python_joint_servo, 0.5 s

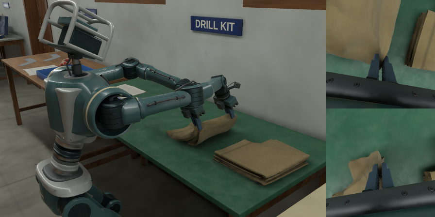R joints 93 14 -102 45 -95 62 -146, 716 -153 911, 45 0 -89, 0 -100 0, 8. L joints 99 -13 -104 66 87 -71 81, 501 -157 911, 32 -8 -94, -1 -100 8, 8. Torso joints 338. Base. Camera -414 -1188 1519, 54 77 -35, 81 -59 -4
right.servo_j([1.619, 0.249, -1.775, 0.788, -1.660, 1.075, -2.540])
right.gripper.move(0.008)
left.servo_j([1.735, -0.224, -1.813, 1.147, 1.523, -1.245, 1.411])
left.gripper.move(0.008)
torso.move(0.338)
base.move(0.000, 0.000, 0.000)

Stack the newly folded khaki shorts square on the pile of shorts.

right.servo_j([1.620, 0.249, -1.776, 0.790, -1.661, 1.074, -2.539])
right.gripper.move(0.004)
left.servo_j([1.736, -0.222, -1.812, 1.150, 1.522, -1.244, 1.413])
left.gripper.move(0.005)
base.move(0.000, -0.085, -0.002)
